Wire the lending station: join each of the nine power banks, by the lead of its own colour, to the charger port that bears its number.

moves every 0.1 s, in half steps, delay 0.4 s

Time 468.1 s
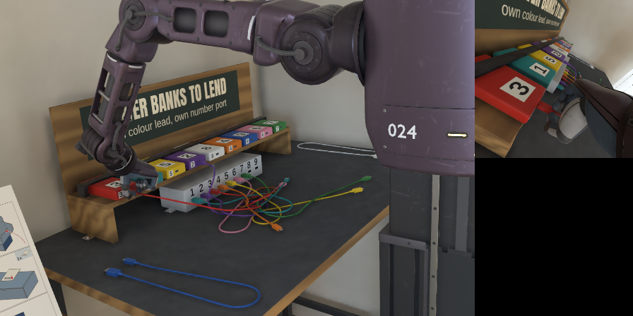C517 R437601515482596523562493578005t515526590i515552591m505536558r491534552l482533548e465506471

R507490493493500495500
R511488490487500494500
R514484488481498493500
R512486488483498493500
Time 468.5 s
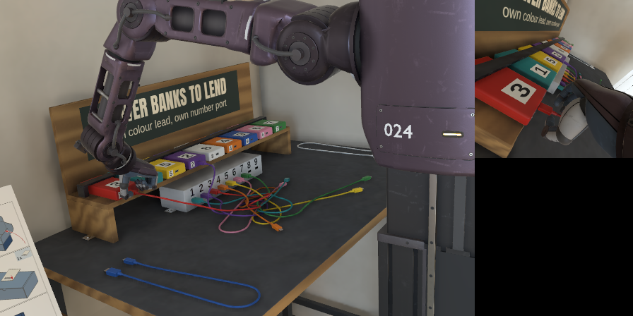C517 R438600514483596523562493578011t514523591i515557591m505536562r492534554l482533550e465504471

R509490491489500494500
R505494495493500497500
hold
hold
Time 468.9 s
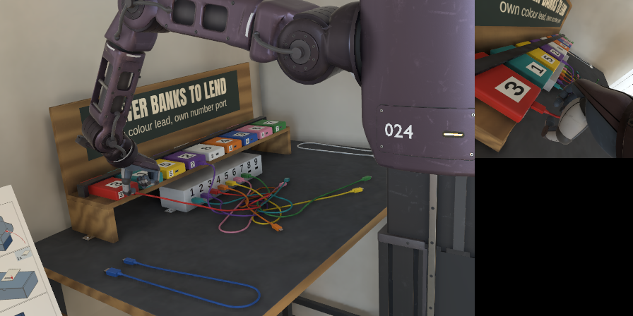C517 R440597512487598512561498579010t514523591i515556591m505536562r492534555l482533550e467499471

hold
R511492490499500496500
R522486483495500493500
R532478473492500489500
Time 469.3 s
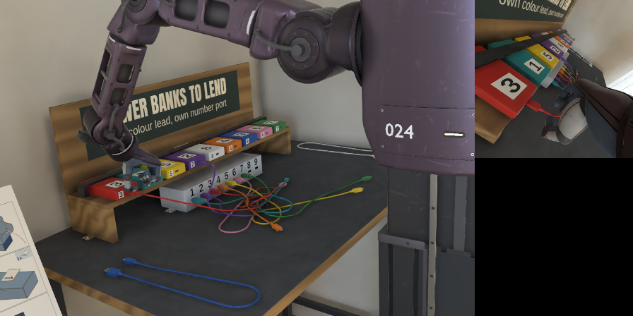C517 R441596511489599508561500579010t514523591i515556591m505536562r492534555l482533550e468499471

R540472468490500487500
R534476470490502489500
R525482480493500491500
R512492488
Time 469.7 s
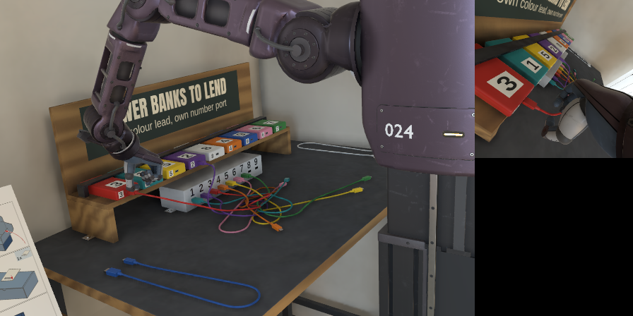C517 R444595509493600506561500579010t514523591i515556591m505536562r492534555l482533550e469495471

hold
R502500498
hold
R502498498
